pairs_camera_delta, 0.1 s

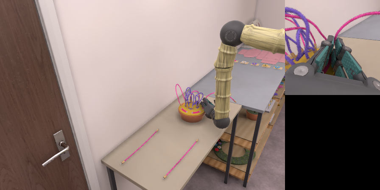R 406 48 1424, -16 -43 89, 88 35 33, 7. Base. Camera 847, -8 -88 -48

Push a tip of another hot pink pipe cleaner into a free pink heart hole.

position x=-5 y=+10 z=+2 rotation rx=-1.7 ry=-0.6 rz=-0.6 grip=-7 | base forward=+0 left=+0 turn_left=+0.0
